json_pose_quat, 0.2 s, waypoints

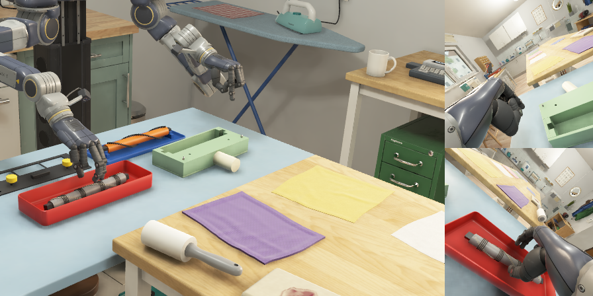R 622 -402 64, 21 0 -98, 97 11 21, 46, tips 15 16 125, 24 77 126, 6 77 125, -10 40 66, -22 40 59. L 563 131 141, 48 -4 -87, -86 -18 -47, 0, tips 21 -44 80, 18 -48 125, 6 -43 74, -10 -40 66, -23 -38 60. Base. Camera 1862 -1254 768, -64 67 -38, 70 71 7
{"right": {"position": [0.622, -0.402, 0.064], "rotation": [0.076, 0.664, 0.741, 0.071], "gripper": 0.046, "thumb": [0.015, 0.016, 0.125], "index": [0.024, 0.077, 0.126], "middle": [0.006, 0.077, 0.125], "ring": [-0.010, 0.040, 0.066], "little": [-0.022, 0.040, 0.059]}, "left": {"position": [0.563, 0.131, 0.141], "rotation": [0.147, -0.740, 0.624, -0.203], "gripper": 0.000, "thumb": [0.021, -0.044, 0.080], "index": [0.018, -0.048, 0.125], "middle": [0.006, -0.043, 0.074], "ring": [-0.010, -0.040, 0.066], "little": [-0.023, -0.038, 0.060]}, "base": [0.000, 0.000, 0.000]}

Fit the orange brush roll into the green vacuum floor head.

{"right": {"position": [0.613, -0.388, 0.095], "rotation": [0.074, 0.667, 0.738, 0.065], "thumb": [0.015, 0.016, 0.124], "little": [-0.021, 0.040, 0.060]}, "left": {"rotation": [0.146, -0.740, 0.624, -0.203], "thumb": [0.021, -0.044, 0.081], "index": [0.017, -0.048, 0.124], "middle": [0.006, -0.044, 0.075], "little": [-0.022, -0.038, 0.060]}}
